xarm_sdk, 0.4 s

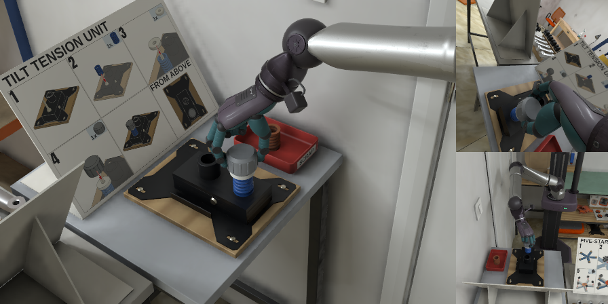R 605 -145 132, -1 -1 -100, 73 68 -2, 46, tips 15 16 124, 24 78 125, 6 77 125, -10 40 63, -21 40 56. Camera 52 450 819, 54 -55 -64, -74 -67 -6
arm.set_servo_cartesian([604.8, -144.6, 132.1, -179.1, 0.0, 132.9])
arm.set_gripper_position(409)
arm.move_thumb(14.9, 16.4, 124.2)
arm.move_index(23.8, 78.0, 125.3)
arm.move_middle(6.1, 77.2, 125.1)
arm.move_ring(-9.6, 40.2, 62.7)
arm.move_little(-20.9, 39.9, 56.1)

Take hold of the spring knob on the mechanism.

arm.set_servo_cartesian([604.3, -142.9, 131.1, -179.7, 0.3, 84.8])
arm.set_gripper_position(276)
arm.move_thumb(16.9, 36.9, 121.1)
arm.move_index(22.9, 67.3, 123.4)
arm.move_middle(6.1, 66.4, 123.1)
arm.move_ring(-9.6, 40.3, 58.6)
arm.move_little(-20.9, 40.2, 53.2)
